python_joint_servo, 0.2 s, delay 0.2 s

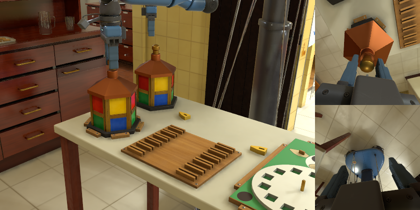R joints -17 7 107 0 -114 17, 449 -105 205, 0 0 -100, 0 -100 0, 94. L joints 29 44 52 0 -95 167, 600 508 218, 0 0 -100, -27 96 1, 41. Torso joints 830. Base. Camera 519 1627 526, -6 -92 -38, -100 6 1
right.servo_j([-0.292, 0.121, 1.875, 0.000, -1.997, 0.292])
right.gripper.move(0.094)
left.servo_j([0.510, 0.761, 0.900, -0.007, -1.663, 2.908])
left.gripper.move(0.041)
torso.move(0.830)
base.move(0.000, 0.000, 0.000)

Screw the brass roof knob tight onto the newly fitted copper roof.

left.servo_j([0.511, 0.759, 0.906, -0.007, -1.666, 2.918])
left.gripper.move(0.001)
